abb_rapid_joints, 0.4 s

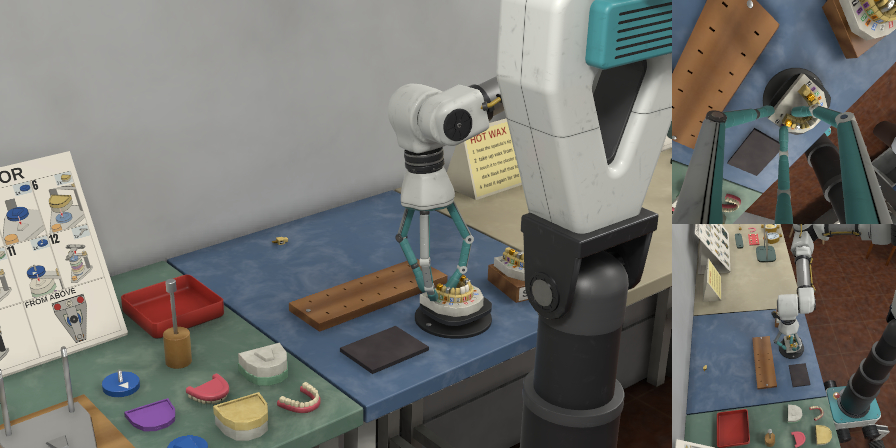R joints 67 41 -103 120 66 -80 -106, 400 -120 58, -11 -5 -99, -98 -17 12, 30, tips 0 -24 200, 17 10 199, -18 10 199. Torso joints 512. Base. Camera -753 878 869, 74 -52 -42, -58 -82 -1
MoveAbsJ [67.5,41.1,-102.7,120.3,66.4,-79.9,-106.5], vmax, fine, tool0;
g_MoveTo 29.9;
Set_thumb [0.0,-23.6,199.8];
Set_index [17.2,10.0,199.4];
Set_middle [-18.0,9.8,199.3];
Set_torso [512.0];
Set_base [0.0,0.0,0.0];

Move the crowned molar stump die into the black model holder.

MoveAbsJ [67.9,41.1,-102.5,120.8,66.9,-80.4,-106.2], vmax, fine, tool0;
g_MoveTo 26.7;
Set_thumb [0.0,-20.3,199.5];
Set_index [17.0,9.8,199.4];
Set_middle [-17.2,9.9,199.3];
Set_base [0.1,-0.1,0.0];
